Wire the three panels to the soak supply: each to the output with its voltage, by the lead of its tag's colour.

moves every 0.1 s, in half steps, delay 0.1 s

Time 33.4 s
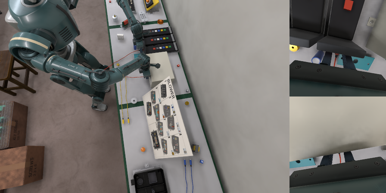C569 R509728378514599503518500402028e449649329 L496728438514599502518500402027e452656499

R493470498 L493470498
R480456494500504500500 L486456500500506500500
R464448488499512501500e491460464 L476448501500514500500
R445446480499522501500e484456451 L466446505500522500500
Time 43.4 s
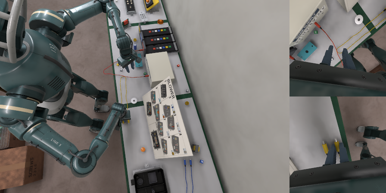C569 R469736296502599486401500487011e443649241 L479694372509599490426500432027e447639447

R502444479499494501500e491464479 L499506467500508500500
R505438468500490500500e484456471 L499510446500512500500
R507438452500486500500 L499514424500518500500
R509440442500484500500 L498516405500522500500
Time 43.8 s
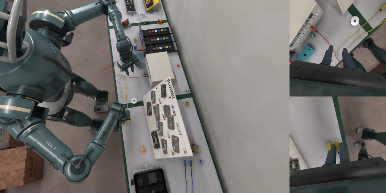C569 R470724292503599486401500483011e440642236 L479695365509599489423500437027e451640442

R510450438500482500500 L498518397500524500500e546510412
R510458438500482500500 L500520395500524500500e541508409
R512470437500482500500 L500522395499526499500e533510407
R510478438500482500500 L498522397499526499500
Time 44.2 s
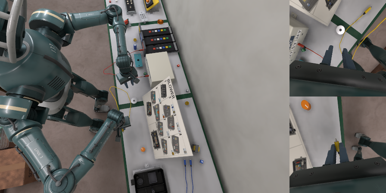C569 R471712279505599487404501471011e431635225 L479699344506599488413500451027e460642424

R510480438500482500500 L497522398500524500500
R511482439500482500500 L498524400500524500500
R510484444499482499500 L498526402499524499500
R508486448499484499500e467490479 L498530408499522499500
